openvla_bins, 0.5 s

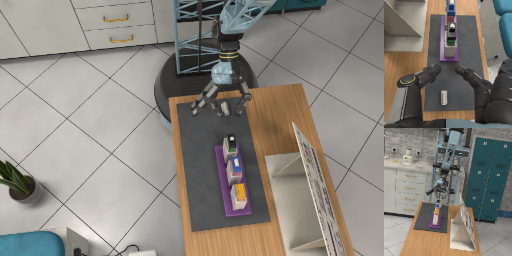R 128 -60 1224, 5 92 40, -100 7 -3, 31, tips 0 -28 176, 30 122 159, 0 26 178, -30 123 159. Camera 1229, -1 -45 -89

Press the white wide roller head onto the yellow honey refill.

128 89 201 128 125 121 52 128 128 128 128 128 128 128 128 128 128 128 128
